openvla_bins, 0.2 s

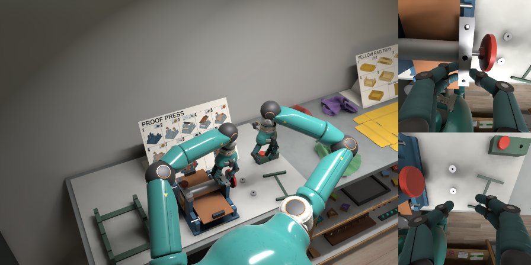R 259 101 1457, 0 77 64, 84 -35 42, 39, tips 0 -29 145, 12 28 147, -12 27 147. L 101 182 1410, 0 78 62, 90 -28 34, 16, tips 0 16 144, 12 -17 145, -12 -17 145. Base. Camera 1177, 0 -78 -63

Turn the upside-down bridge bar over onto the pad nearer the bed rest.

128 128 128 128 128 128 80 128 128 128 128 128 128 128 128 128 128 124 125 134 126 130 2 128 128 128 128 128 128 128 128 128 128 128 128
